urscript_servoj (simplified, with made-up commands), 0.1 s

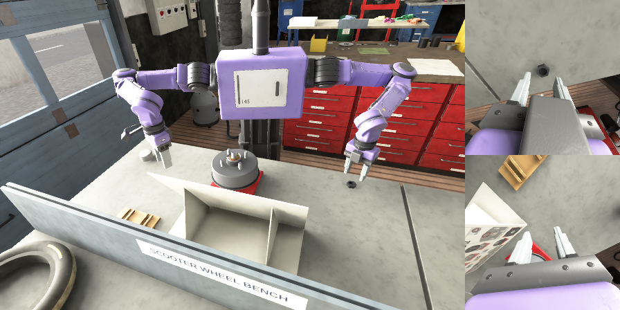R joints 133 88 51 129 -49 -113 -56, 380 -340 173, 0 0 -100, -72 -69 0, 46. L joints 119 102 44 138 -75 -100 26, 320 343 64, 0 0 -100, -71 -71 0, 48. Torso joints 821. Base. Camera 1030 -16 672, -80 -10 -59, -8 99 -7
right: servoj([2.3234, 1.5374, 0.8918, 2.2501, -0.8561, -1.9708, -0.9804])
right: rq_move(131)
left: servoj([2.0830, 1.7739, 0.7763, 2.4170, -1.3165, -1.7509, 0.4554])
left: rq_move(124)
set_torso([0.821])
set_base([0.000, 0.000, 0.0000])

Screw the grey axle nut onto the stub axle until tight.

right: servoj([2.3230, 1.5351, 0.8916, 2.2504, -0.8566, -1.9709, -0.9782])
left: servoj([2.0767, 1.7703, 0.7595, 2.4117, -1.3422, -1.7268, 0.4462])
set_base([0.000, 0.000, -0.0002])
